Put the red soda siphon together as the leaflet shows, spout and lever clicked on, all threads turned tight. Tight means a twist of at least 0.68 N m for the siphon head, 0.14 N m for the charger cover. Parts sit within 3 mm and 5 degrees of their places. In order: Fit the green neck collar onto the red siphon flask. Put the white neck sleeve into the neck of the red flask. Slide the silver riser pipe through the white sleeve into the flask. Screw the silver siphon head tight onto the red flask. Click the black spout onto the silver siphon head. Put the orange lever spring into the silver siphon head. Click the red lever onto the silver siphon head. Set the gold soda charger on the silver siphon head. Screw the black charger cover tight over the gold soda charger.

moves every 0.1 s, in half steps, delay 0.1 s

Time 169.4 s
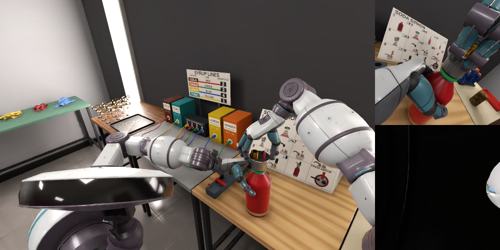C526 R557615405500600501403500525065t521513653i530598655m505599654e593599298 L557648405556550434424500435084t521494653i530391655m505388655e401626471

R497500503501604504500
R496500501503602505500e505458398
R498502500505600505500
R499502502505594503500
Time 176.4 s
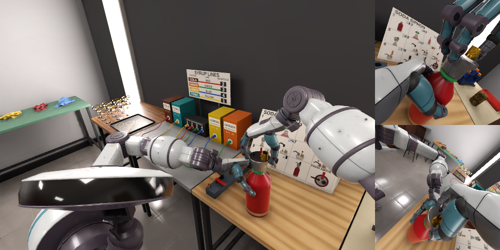C526 R556615406500600500432500573065t521513653i530598654m506599654e594593282 L557648405556550434424500435084t521494653i530391655m505388655e401626471

R499500502503594503500
R499500502503586503500e485444450
R499500502502572501500
R498500500502560501500e492474485
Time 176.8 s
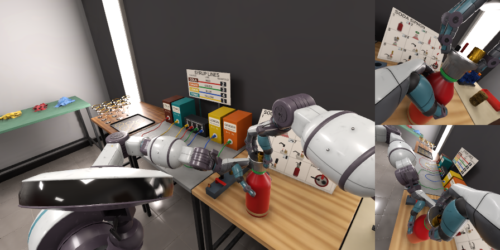C526 R556615407499600501488499599065t520513653i530598654m506599654e591582273 L557648405556550434424500435084t521494653i530391655m505388655e401626471

R500500502502556501500t504531496e496488499
R500502502502554501500e496490507
R500502502502554500500e498496517
R500500502502554500500
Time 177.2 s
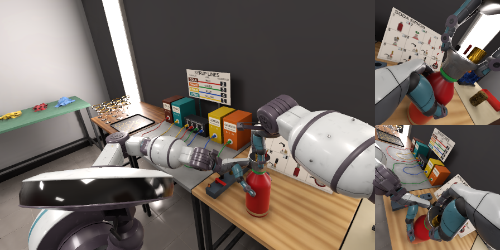C526 R557615407498600501526499596065t520513653i530598655m506599654e590580275 L557648405556550434424500435084t521494653i530391655m506388655e401626471

R500502502502554500500e497494528
R500502502500554500500e496498540
R500502502500556500500t505532496
R502502501500556500500
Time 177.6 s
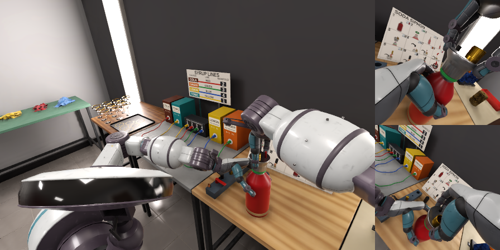C526 R557615407498600502560500580065t519513653i531598655m506599654e589578281 L557648405556550434424500435084t521494653i530391655m506388655e401626471

R500502500500556500500
R500500500500488500500t509532496e504506491 L500500500500500500500
hold
hold
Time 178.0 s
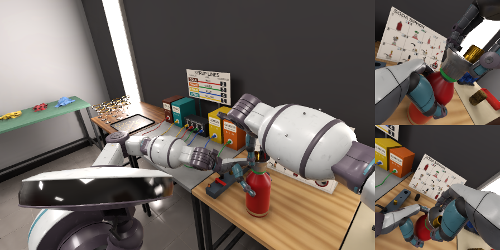C526 R557615408498600502568500573065t523512653i531598655m506598654e589577282 L556648406556549433423500436084t521494653i530392655m506388655e401625471

R498500499
hold
hold
R500500500500508500500
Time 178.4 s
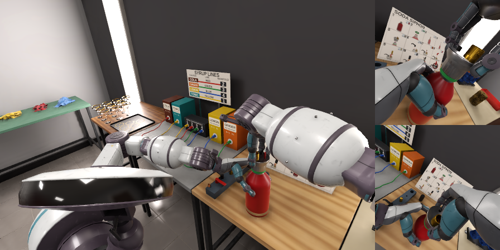C526 R557615407498600502567500574065t524513653i530598655m505598654e589577282 L556648405556550434424500435084t521494653i530392655m506388655e401626471

R502500500500514500500
R499500502500516500500
R498500500502516500500
R500500500502516500500
